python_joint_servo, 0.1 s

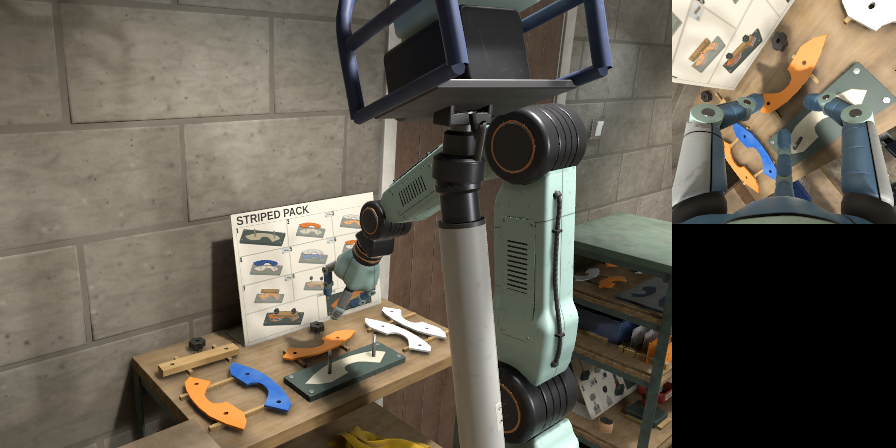R joints 11 -14 130 6 21 163, 406 -80 989, 52 -10 -85, -85 -6 -52, 51, tips 0 -33 147, 29 17 147, -29 17 147. Torso joints 158. Base. Camera -340 767 1480, 64 -72 -27, -74 -67 2
arm.servo_j([0.200, -0.244, 2.266, 0.098, 0.369, 2.839])
arm.gripper.move(0.051)
arm.move_thumb(0.000, -0.033, 0.147)
arm.move_index(0.029, 0.017, 0.147)
arm.move_middle(-0.029, 0.017, 0.147)
torso.move(0.158)
base.move(0.000, 0.000, 0.000)

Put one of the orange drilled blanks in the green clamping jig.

arm.servo_j([0.203, -0.268, 2.256, 0.100, 0.393, 2.836])
arm.move_thumb(0.000, -0.034, 0.147)
torso.move(0.138)
